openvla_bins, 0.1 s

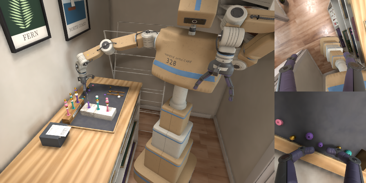R -428 -2 1399, -3 84 54, 25 53 -81, 28, tips 0 -22 130, 0 22 131. L 325 3 731, -3 84 54, -82 -34 46, 126, tips 0 75 146, 0 -74 147. Base. Camera 806, 4 -84 -54

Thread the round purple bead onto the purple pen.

128 133 131 128 128 128 56 128 128 128 128 128 128 128 128 128 128 128 128 255 128 128 128 128 128 128 128 128 128
